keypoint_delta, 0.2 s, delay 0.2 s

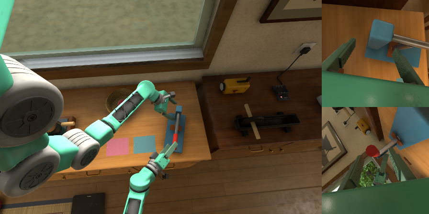R 58 786 170, 61 25 75, -43 90 5, 62. L 73 818 374, 61 79 -10, -16 0 -99, 95. Base. Camera 1687, 0 90 44, 100 0 0

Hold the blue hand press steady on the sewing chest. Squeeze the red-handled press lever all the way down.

R456465445517462498481536503 L458427507497500492500500509 B500500500
